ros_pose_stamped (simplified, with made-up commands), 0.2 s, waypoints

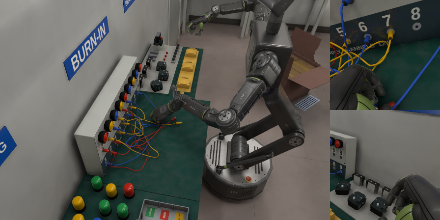R 439 -330 238, 13 55 -82, 92 24 31, 10, tips 18 29 106, 18 65 108, 7 43 74, -10 41 66, -21 39 59. L 536 267 5, 12 -29 -95, -92 -40 1, 7, tips 19 -32 104, 17 -65 108, 7 -44 74, -10 -41 66, -21 -39 59. Base. Camera 283 1298 1030, 16 -72 -67, -98 -21 1
right_pose: {position: {x: 0.4393, y: -0.3298, z: 0.2376}, orientation: {x: -0.551, y: -0.780, z: -0.276, w: 0.112}}
right_gripper: {position: 0.0097}
right_thumb: {thumb_x: 0.0177, thumb_y: 0.0291, thumb_z: 0.1061}
right_index: {index_x: 0.0175, index_y: 0.0645, index_z: 0.1077}
right_middle: {middle_x: 0.0066, middle_y: 0.0432, middle_z: 0.0741}
right_ring: {ring_x: -0.0097, ring_y: 0.0406, ring_z: 0.0661}
right_little: {little_x: -0.0213, little_y: 0.0395, little_z: 0.0593}
left_pose: {position: {x: 0.5361, y: 0.2674, z: 0.0048}, orientation: {x: 0.826, y: -0.540, z: 0.131, w: 0.091}}
left_gripper: {position: 0.0074}
left_thumb: {thumb_x: 0.0191, thumb_y: -0.0318, thumb_z: 0.1042}
left_index: {index_x: 0.0174, index_y: -0.0650, index_z: 0.1082}
left_middle: {middle_x: 0.0067, middle_y: -0.0436, middle_z: 0.0743}
left_ring: {ring_x: -0.0099, ring_y: -0.0405, ring_z: 0.0661}
left_little: {little_x: -0.0211, little_y: -0.0388, little_z: 0.0593}
base: {forward: 0.0000, left: 0.0000, turn_left: 0.000}

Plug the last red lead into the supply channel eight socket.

right_pose: {position: {x: 0.4402, y: -0.3293, z: 0.2374}, orientation: {x: -0.553, y: -0.779, z: -0.275, w: 0.112}}
right_gripper: {position: 0.0109}
right_thumb: {thumb_x: 0.0177, thumb_y: 0.0292, thumb_z: 0.1060}
right_index: {index_x: 0.0173, index_y: 0.0646, index_z: 0.1077}
right_middle: {middle_x: 0.0066, middle_y: 0.0434, middle_z: 0.0740}
right_ring: {ring_x: -0.0097, ring_y: 0.0399, ring_z: 0.0669}
right_little: {little_x: -0.0207, little_y: 0.0395, little_z: 0.0587}
left_pose: {position: {x: 0.5335, y: 0.2686, z: -0.0018}, orientation: {x: 0.828, y: -0.539, z: 0.126, w: 0.092}}
left_gripper: {position: 0.0144}
left_thumb: {thumb_x: 0.0139, thumb_y: -0.0245, thumb_z: 0.1095}
left_index: {index_x: 0.0174, index_y: -0.0655, index_z: 0.1081}
left_middle: {middle_x: 0.0067, middle_y: -0.0437, middle_z: 0.0745}
left_ring: {ring_x: -0.0100, ring_y: -0.0406, ring_z: 0.0659}
left_little: {little_x: -0.0208, little_y: -0.0388, little_z: 0.0593}
base: {forward: 0.0000, left: 0.0000, turn_left: -0.001}
